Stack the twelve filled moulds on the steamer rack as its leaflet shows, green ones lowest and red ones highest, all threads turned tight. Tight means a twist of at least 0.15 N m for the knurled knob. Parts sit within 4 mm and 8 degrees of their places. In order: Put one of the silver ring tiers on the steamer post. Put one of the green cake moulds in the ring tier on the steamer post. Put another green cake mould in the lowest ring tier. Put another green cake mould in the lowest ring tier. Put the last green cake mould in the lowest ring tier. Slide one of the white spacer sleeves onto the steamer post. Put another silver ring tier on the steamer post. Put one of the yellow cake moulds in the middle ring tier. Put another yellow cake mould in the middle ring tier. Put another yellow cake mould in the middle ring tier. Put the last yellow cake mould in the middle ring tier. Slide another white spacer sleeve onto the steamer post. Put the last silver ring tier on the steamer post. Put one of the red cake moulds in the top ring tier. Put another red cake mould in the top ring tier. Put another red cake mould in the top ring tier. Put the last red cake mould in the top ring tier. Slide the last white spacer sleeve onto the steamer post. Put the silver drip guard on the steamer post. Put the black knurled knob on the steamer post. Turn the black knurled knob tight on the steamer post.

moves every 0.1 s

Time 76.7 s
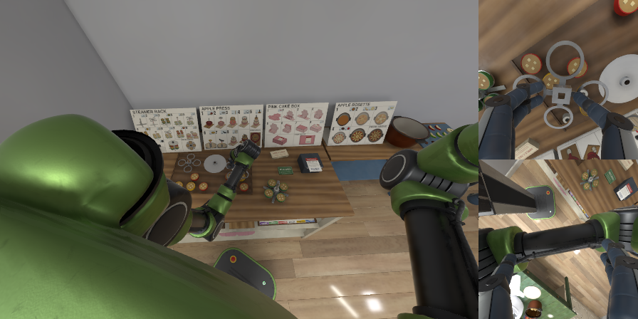C555 R574553252500600500555500583126t500425646i512574647m488574647e597578291 L500695371499600500423499564046t500532645i512469647m488469647e470657288 E533554

L569489473500519499500
L569489473500518499500
L569490473500518499500
L569490473499517499500
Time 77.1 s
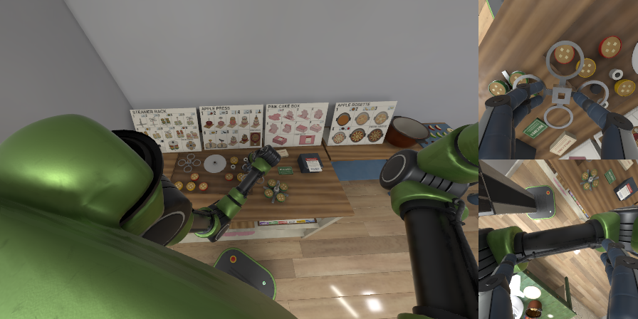C555 R574553252500600500555500583126t500425646i512574647m488574647e597578291 L523692363500600500438500578046t500532645i512469647m488469647e475656288 E533554

L569489473499517499500
L569490473500516500500
L567491474500516500500
L561494475500514499500
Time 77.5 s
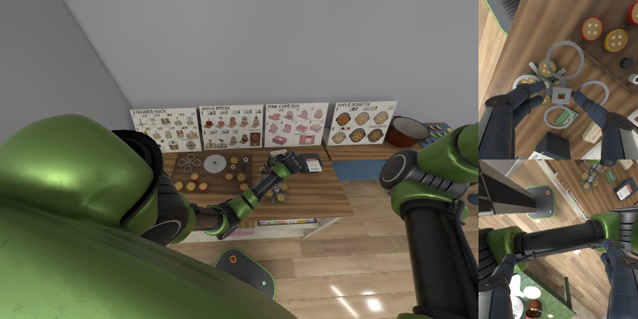C555 R574553252500600500555500583126t500425646i512574647m488574647e597578291 L543689355499600500451499587046t500532645i512469647m488469647e484654289 E533554

L546500481500510499500
L529507487500506499500
L514507493
hold
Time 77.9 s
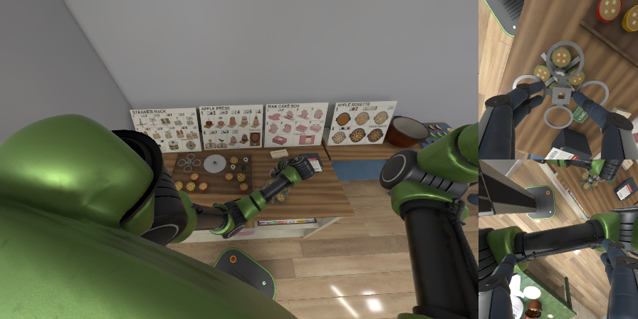C555 R574553252500600500555500583126t500425646i512574647m488574647e597578291 L555691350500600500460500591046t500532645i512469647m488469647e490652289 E533554

hold
hold
hold
L499504500500501499500
L500510500
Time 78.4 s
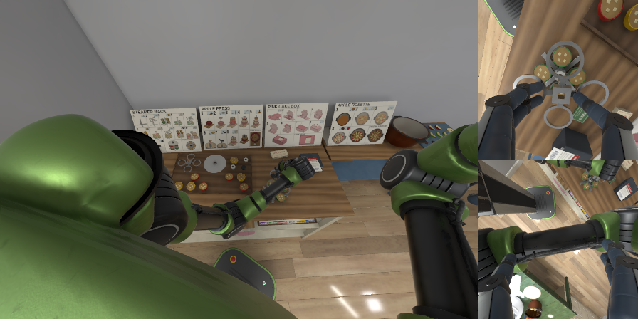C555 R574553252500600500555500583126t500425646i512574647m488574647e597578291 L555691350500600500460500592046t500532645i512469647m488469647e490652289 E533554

L499514499
L499516499
L499516499
L499517499
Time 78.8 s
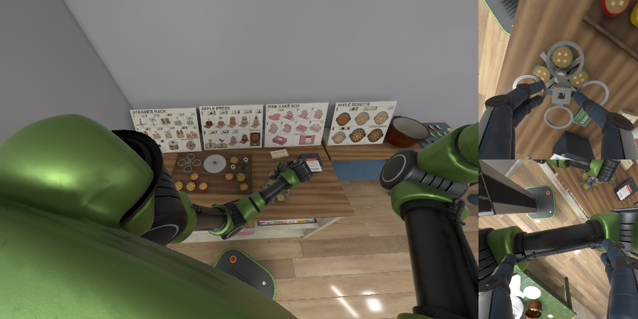C555 R574553252500600500555500583126t500425646i512574647m488574647e597578291 L555696350501600500460500592046t500532645i512469647m488469647e489652289 E533554

L499521499
L499527499
L499532499
L499534499
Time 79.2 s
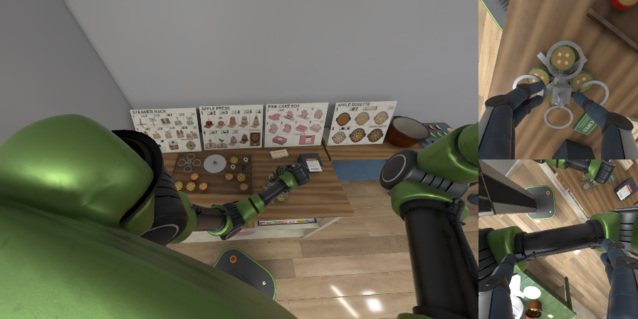C555 R574553252500600500555500583126t500425646i512574647m488574647e597578291 L555703350501600500461500592046t500532645i512469647m488469647e488653288 E533554

L499529499
L499521499
L499511500t500492498i500505498m500505498
Lt500500499i500499499m500498499
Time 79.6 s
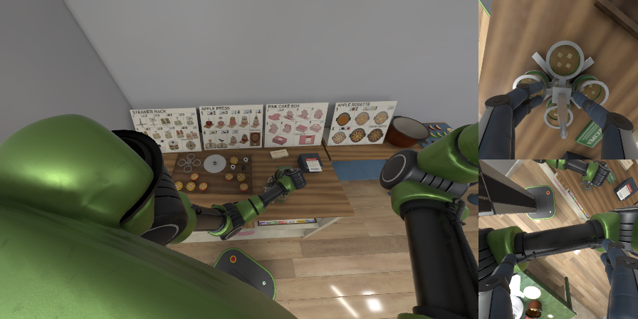C555 R574553252500600500555500583126t500425646i512574647m488574647e597578291 L555713350501600500461500592046t500532645i512469647m488469647e488653288 E533554

Lt500506501i500494500m500494500
Lt500508501i500494500m500493500
hold
Lt500503500m500498500
